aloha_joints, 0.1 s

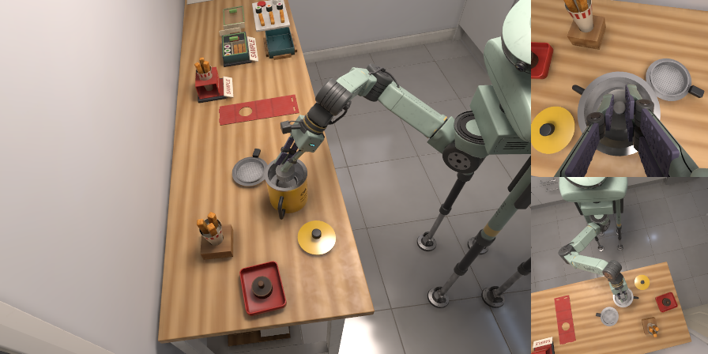R joints 38 108 -57 96 -92 94 43, 783 138 174, 55 18 -82, 32 -95 0, 14. Torso joints 521. Base. Camera 688 785 976, 14 -59 -79, -99 -8 -12
[0.666, 1.889, -1.001, 1.667, -1.608, 1.642, 0.745, 0.12, 0.521, 0.000, 0.000, 0.000]

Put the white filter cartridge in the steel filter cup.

[0.689, 1.840, -1.036, 1.742, -1.640, 1.604, 0.778, 0.00, 0.521, 0.000, 0.000, 0.000]
